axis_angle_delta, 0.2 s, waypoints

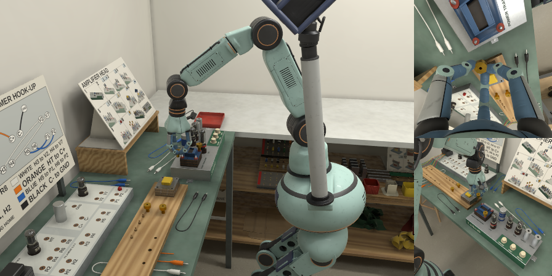R 416 147 997, 5 -2 -100, -62 78 -4, 14, tips 0 -23 148, 10 9 145, -5 7 142. Base. Camera -87 1375 1668, 27 -86 -42, -96 -29 -1

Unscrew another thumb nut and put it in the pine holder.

position: -0.3 5.1 0.1; rotation: 0.08 -0.05 -0.99 18.4; gripper: 0.0; thumb: -0.1 2.0 -0.9; index: -0.3 -1.6 -0.5; middle: 0.0 -0.7 -0.1
base: 0.0 0.0 0.0
